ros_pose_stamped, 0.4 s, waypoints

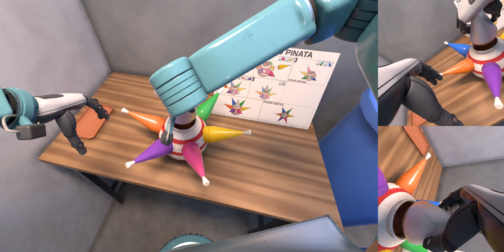R 473 -61 242, 33 -48 -82, 81 58 -1, 55, tips 15 9 124, 21 82 125, 4 77 125. L 414 167 248, -4 -13 -99, -94 35 -1, 89, tips 15 5 125, 21 -98 126, 4 -99 126. Base. Camera 136 -14 571, 60 -12 -79, -20 -98 0
right_pose: {position: {x: 0.4730, y: -0.0606, z: 0.2419}, orientation: {x: 0.435, y: 0.848, z: -0.144, w: 0.266}}
right_gripper: {position: 0.0554}
right_thumb: {thumb_x: 0.0153, thumb_y: 0.0090, thumb_z: 0.1242}
right_index: {index_x: 0.0209, index_y: 0.0820, index_z: 0.1254}
right_middle: {middle_x: 0.0039, middle_y: 0.0768, middle_z: 0.1252}
left_pose: {position: {x: 0.4141, y: 0.1668, z: 0.2483}, orientation: {x: 0.568, y: -0.820, z: 0.041, w: 0.054}}
left_gripper: {position: 0.0886}
left_thumb: {thumb_x: 0.0151, thumb_y: 0.0052, thumb_z: 0.1248}
left_index: {index_x: 0.0215, index_y: -0.0983, index_z: 0.1257}
left_middle: {middle_x: 0.0037, middle_y: -0.0986, middle_z: 0.1255}
base: {forward: 0.0000, left: 0.0000, turn_left: 0.000}

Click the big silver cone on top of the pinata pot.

right_pose: {position: {x: 0.4734, y: -0.0610, z: 0.2362}, orientation: {x: 0.435, y: 0.849, z: -0.144, w: 0.265}}
right_gripper: {position: 0.0405}
right_thumb: {thumb_x: 0.0167, thumb_y: 0.0363, thumb_z: 0.1197}
right_index: {index_x: 0.0209, index_y: 0.0642, index_z: 0.1235}
right_middle: {middle_x: 0.0048, middle_y: 0.0681, middle_z: 0.1232}
left_pose: {position: {x: 0.4104, y: 0.1790, z: 0.2502}, orientation: {x: 0.574, y: -0.816, z: 0.036, w: 0.052}}
left_thumb: {thumb_x: 0.0152, thumb_y: 0.0051, thumb_z: 0.1248}
left_middle: {middle_x: 0.0038, middle_y: -0.0988, middle_z: 0.1255}
